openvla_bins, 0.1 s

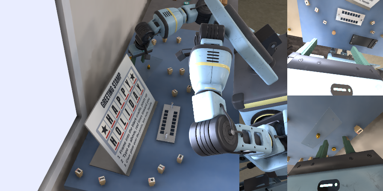R -28 -172 1544, -15 55 82, -85 35 -39, 46. L 195 -28 1049, -2 72 69, 23 -67 70, 110. Base. Camera 1033, 2 -72 -69

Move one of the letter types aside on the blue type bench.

116 134 123 129 103 104 106 128 128 128 128 128 128 255 128 128 128
